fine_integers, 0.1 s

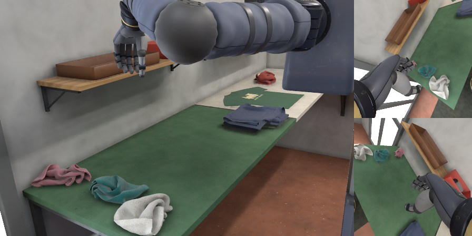R 450 -269 453, 0 0 -100, 87 50 0, 52, tips 15 13 125, 21 81 126, 4 80 125, -12 81 122, -27 83 110. L 460 289 483, 0 0 -100, -82 58 0, 52, tips 15 -13 124, 21 -80 125, 4 -80 125, -13 -81 122, -27 -83 109. Base. Camera -128 993 647, 53 -79 -32, -84 -54 -5
45029,-26898,45296,-15696,-27209,27,5200,1498,1333,12459,2084,8067,12551,395,7999,12542,-1245,8130,12163,-2742,8293,10952,45969,28880,48257,-14432,27900,-38,5166,1471,-1330,12403,2136,-7987,12503,385,-8003,12503,-1259,-8097,12161,-2713,-8306,10920,0,0,0

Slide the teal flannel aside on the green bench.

45040,-26902,44858,-15696,-27211,27,5210,1511,1315,12463,2080,8062,12553,400,7970,12495,-1250,8162,12160,-2738,8279,10954,45982,28882,47818,-14433,27900,-39,5186,1476,-1352,12403,2132,-7962,12505,390,-7924,12502,-1257,-8112,12163,-2704,-8306,10921,-2,0,-2
